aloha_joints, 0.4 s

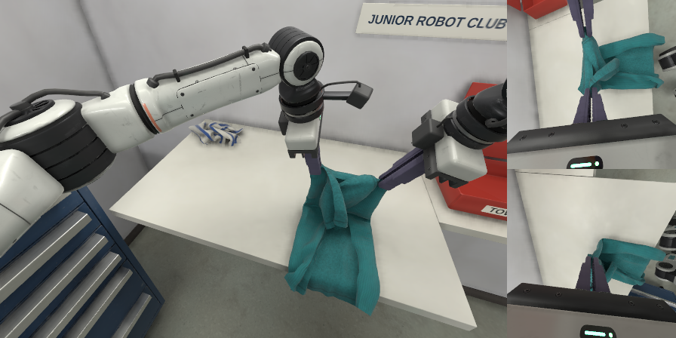R joints 137 62 -132 115 -80 63 -26, 488 -279 935, 36 14 -92, -90 32 -30, 5. L joints 92 -1 -78 69 82 -80 -37, 533 -138 936, 22 -32 -92, -92 25 -30, 5. Torso joints 271. Base. Head 0 40. Camera 155 0 1249, 76 0 -64, 0 -100 0
[1.608, -0.022, -1.354, 1.204, 1.432, -1.396, -0.650, 0.04, 2.399, 1.082, -2.304, 2.006, -1.405, 1.093, -0.446, 0.04, 0.271, 0.000, 0.000, 0.000, -0.001, 0.701]

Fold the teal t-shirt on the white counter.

[1.609, -0.044, -1.354, 1.182, 1.427, -1.390, -0.669, 0.00, 2.415, 1.099, -2.317, 2.015, -1.415, 1.103, -0.439, 0.00, 0.271, -0.003, 0.000, 0.003, -0.002, 0.701]
